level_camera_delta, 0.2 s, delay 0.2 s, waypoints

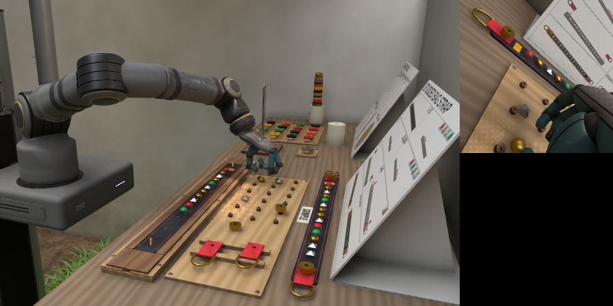R 83 333 944, -1 100 0, 83 1 -55, 15, tips 14 20 91, 14 59 92, 5 36 62. Base. Camera 1140, 0 28 96, 100 -1 0

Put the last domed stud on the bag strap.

R501508501500500499501t500500500i500501501m500500500 B500500500
